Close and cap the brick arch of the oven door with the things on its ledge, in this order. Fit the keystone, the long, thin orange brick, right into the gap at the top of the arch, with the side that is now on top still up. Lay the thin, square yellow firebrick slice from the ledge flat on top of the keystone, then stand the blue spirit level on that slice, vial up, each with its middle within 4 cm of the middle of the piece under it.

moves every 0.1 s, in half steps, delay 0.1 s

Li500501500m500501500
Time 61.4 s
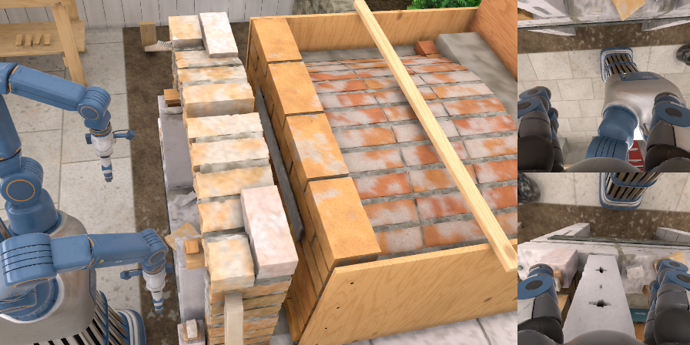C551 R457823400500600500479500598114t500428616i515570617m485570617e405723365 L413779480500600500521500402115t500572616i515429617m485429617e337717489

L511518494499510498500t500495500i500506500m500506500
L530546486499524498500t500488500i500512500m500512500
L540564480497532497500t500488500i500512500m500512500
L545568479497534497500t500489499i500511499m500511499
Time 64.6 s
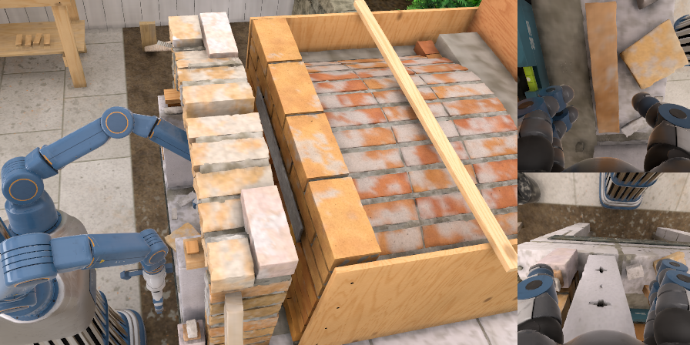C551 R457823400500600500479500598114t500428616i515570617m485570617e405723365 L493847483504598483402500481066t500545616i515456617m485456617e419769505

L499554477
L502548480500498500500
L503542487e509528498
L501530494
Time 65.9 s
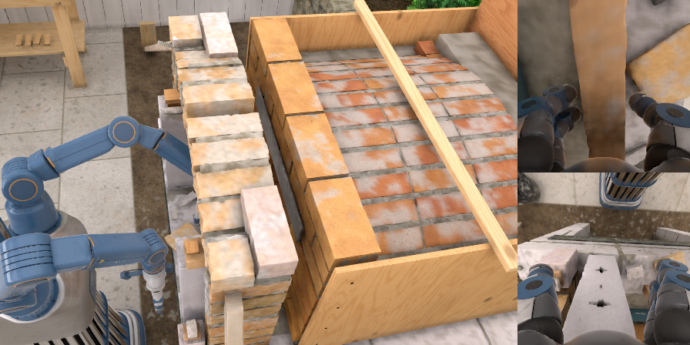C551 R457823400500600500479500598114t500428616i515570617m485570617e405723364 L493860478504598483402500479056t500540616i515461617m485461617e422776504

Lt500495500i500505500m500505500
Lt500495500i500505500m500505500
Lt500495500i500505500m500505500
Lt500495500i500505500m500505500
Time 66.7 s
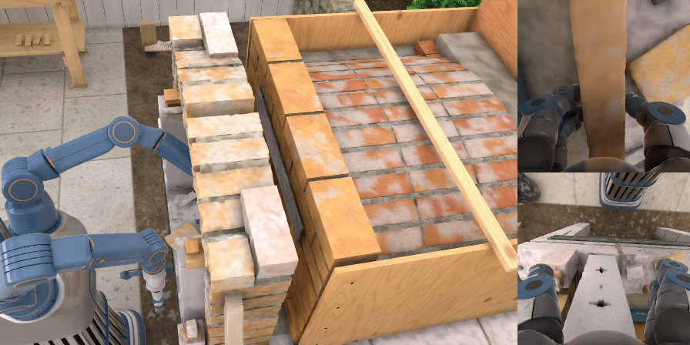C551 R457823400500600500479500598114t500428616i515570617m485570617e405723364 L493860478503598483402500479035t500529616i515472617m485472617e422776504

Lt500501500i500505500m500505500
Lt500495498i500503499m500503499
Lt500485494i500509496m500509496
Lt500477488i500515492m500515492
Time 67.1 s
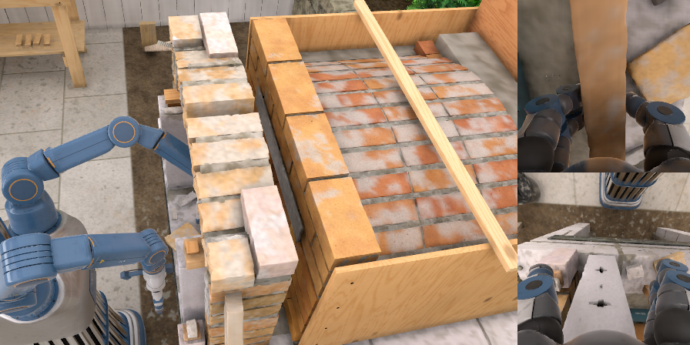C551 R457823400500600500479500598114t500428616i515570617m485570617e405723364 L494860478504598483402500479033t500530616i515474618m485474618e422776504

Lt500477487i500517491m500517491
Lt500477487i500518491m500518491
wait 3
R499476508504498489500t500501500i500497500m500497500 L498472501
R498452520508496478500t500505500i500495500m500495500 L497448500
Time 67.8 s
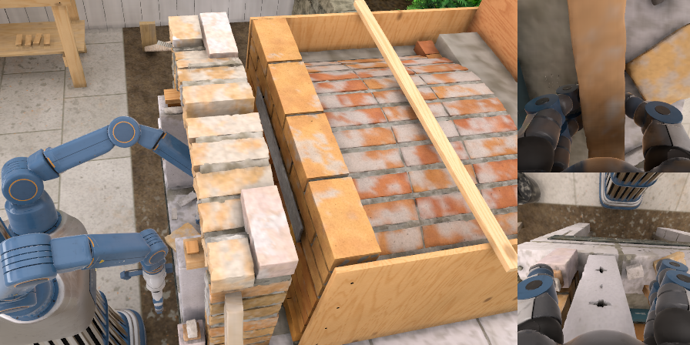C551 R457823400501600500479500598114t500428616i515570617m485570617e403723364 L493860478503598483402500479030t500527615i515474617m485474617e422775504

R495442522510496474500 L496432498
R492444519510494471500t500504500i500496500m500496500 L490424498499498498500
R495446519510494471500t500504500i500496500m500496500 L480432498500492500500
R496446521510496474500t500504500i500496500m500496500 L469448497500486500500
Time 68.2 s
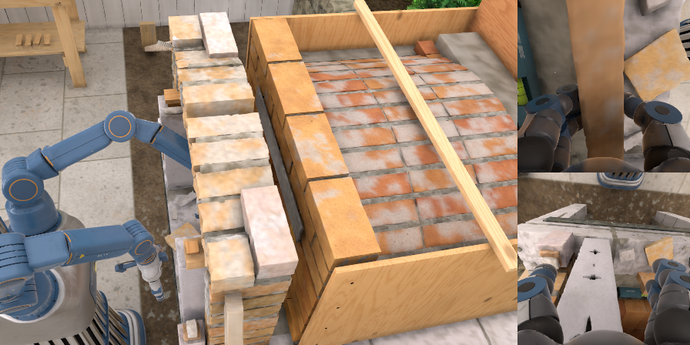C551 R456811405521597508475498597109t500433616i515565618m485565618e390719360 L492847478504598483402500478030t500527615i515474617m485474617e418766504

R496446521510496474500t500504500i500496500m500496500 L450462499500478500500
R496444521510494474500t500504499i500496499m500496499 L435468499500470500500
R495444519510496474500t500504499i500496499m500496499 L423472498500466500500e446438519
R495444519510496474500t500504500i500496500m500496500 L422474499500464500500e443440513
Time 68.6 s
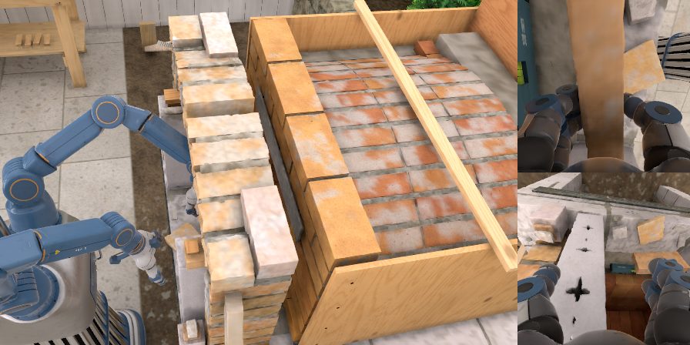C551 R456797410542589517470496595097t500439616i515559617m485559617e379718356 L478841478508598484410500457030t500527615i515474617m485474617e408753508

R496446521510494474500t500505500i500495500m500495500 L425472500500466500500
R499446521510494474500t500506500i500495500m500495500 L426472498500466500500
R498446520510496474500i500495500m500495500 L431466497500466500500
R496446521508496472500t500505500i500495500m500495500 L435460499500466500500
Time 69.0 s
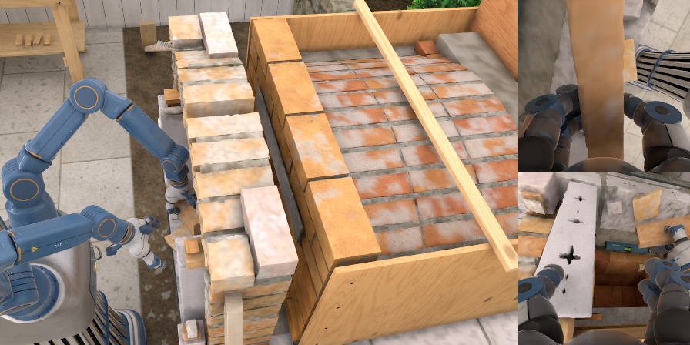C551 R456785415558578525466496594087t500444616i515554617m485554617e370718353 L463836478512598487425500434030t500527615i515474617m485474617e395740507

R496446521510496471500t500505500i500495500m500495500 L442450501500468500500
R496446521511494473500t500505500i500495500m500495500 L450440502500468503500
R498444520510494474500t500505500i500495500m500495500 L458430503500470503500
R498446520510496474500t500505500i500495500m500495500 L466420502500470500500
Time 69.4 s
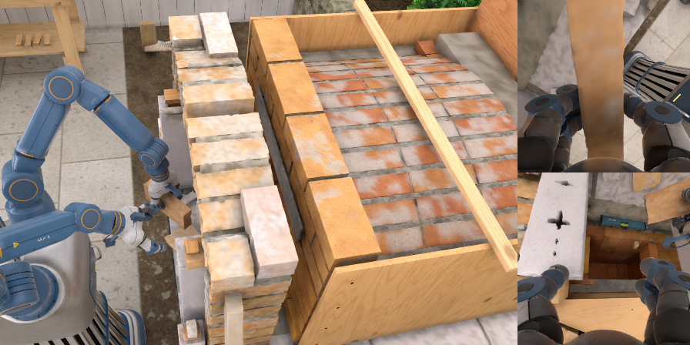C551 R456773420571562532461496592077t500449616i515549617m485549617e363719351 L451824478514598490443500418030t500527615i515474617m485474617e381729504

R498446520510496474500t500505500i500495500m500495500 L474408503500472500500
R498446520510496474500t500505500i500495500m500495500 L481400505500472500500t500479488i501519490
R498446520510496474500t500505500i500495500m500495500 L485394507500472500500
R498446520508494472500t500505500i500495500m500495500 L489390506501474502500
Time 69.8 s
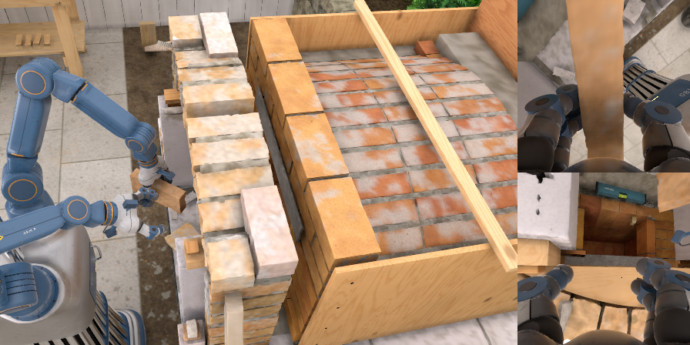C551 R456763424580547538458497591068t500454616i515545617m485545617e357719352 L447807479516598493460500408030t500527615i515474617m485474617e367722499

R498446520508494472500t500505500i500495500m500495500 L492388506501474502500
R497450518510496474500t500505500i500495500m500495500 L491388508500474500500
R496466511507498484500t500505500i500495500m500495500 L489388506500472500500
Rt500505500i500495500m500495500 L489388506500472500500
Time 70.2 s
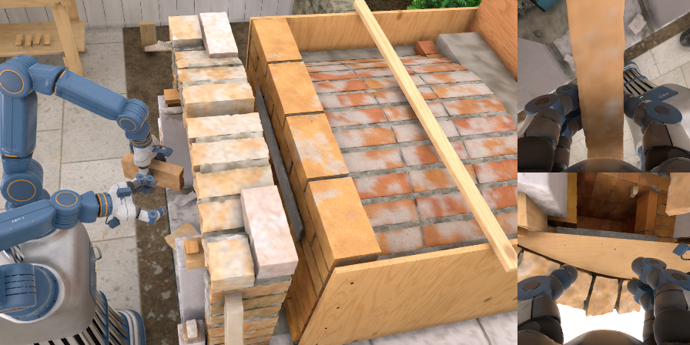C551 R456753428585529543455500589058t500459616i515540617m485540617e355720352 L445784481517598496480500402030t500527615i515474617m485474617e359719495

Rt500505500i500495500m500495500 L489390506500474500500
Rt500505500i500495500m500495500 L491390508500474500500
Rt500505500i500495500m500495500 L489388506500472500500
Rt500505500i500495500m500495500 L489390506500472500500
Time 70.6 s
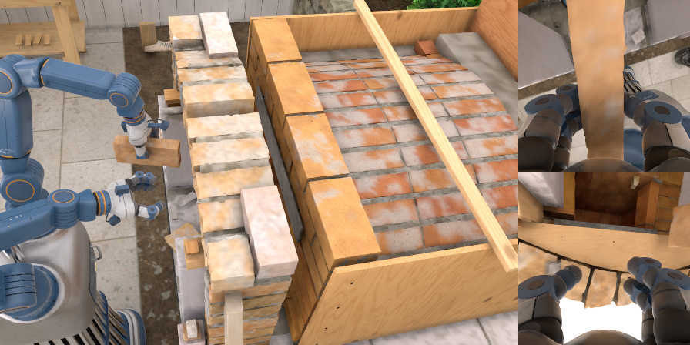C551 R456752428586528543455500589046t500465616i515534617m485534617e355720352 L442758483518598500504500400030t500527615i515474617m485474617e357718494

Rt500505500i500495500m500495500 L489390506501474502500
Rt500505500i500495500m500495500 L491396508501474502500
Rt500505500i500495500m500495500 L495434504500484500500
Rt500505500i500495500m500495500 L497476500
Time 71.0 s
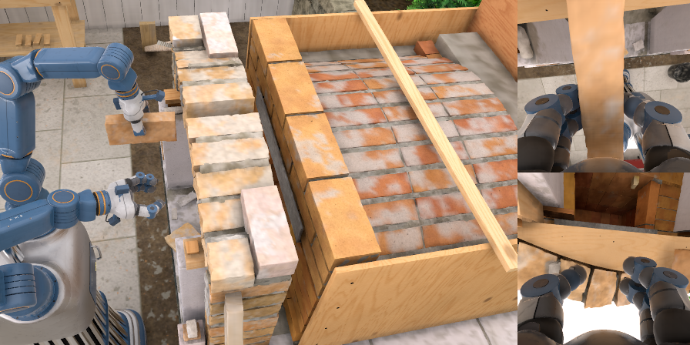C551 R456752428586528543455500589037t500470616i515530617m485530617e355720352 L441740484517598503520500402030t500527615i515474617m485474617e362719493

Rt500505500i500495500m500495500
Rt500505500i500495500m500495500
Rt500505500i500495500m500495500
Rt500505500i500495500m500495500
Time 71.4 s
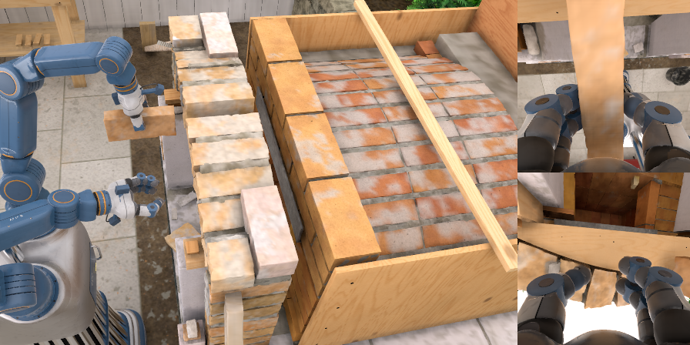C551 R456752428586528543455500589026t500476616i515524618m485524618e355720352 L441739484517598503521500402030t500527615i515474617m485474617e362719493

Rt500505500i500494500m500494500
R496498498t500505500i500494500m500494500
Rt500505500i500494500m500494500
Rt500505500i500494500m500494500
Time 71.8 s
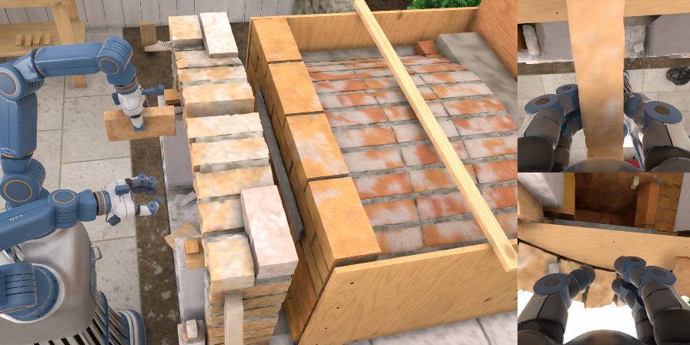C551 R456752428586528543455500589016t500480616i515519618m485519618e354720352 L441739484517598503521500402030t500527615i515474617m485474617e362719493

Rt500505500i500494500m500494500
Rt500505500i500492502m500492502
Rt500505500i500492502m500492502
Rt500505500i500492500m500492500
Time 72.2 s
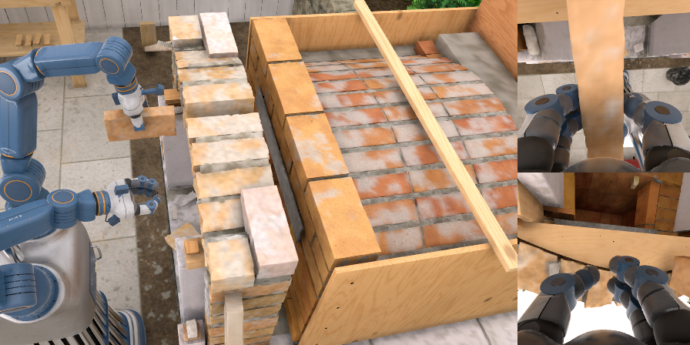C551 R456752428586528543455500589005t500486616i515513621m485513621e354720352 L441739484517598503521500402030t500527615i515474617m485474617e362719493

R499496498t500506500 L497490500
R499488498t500504497i500494497m500494497e502488499 L497482500e503490503
R497476500t500511492i500489494m500489494e503474497 L496470498e503476503
R497464500t500517486i500483490m500483490e502464499 L497458500t500480489i500519490m501519490e501464502
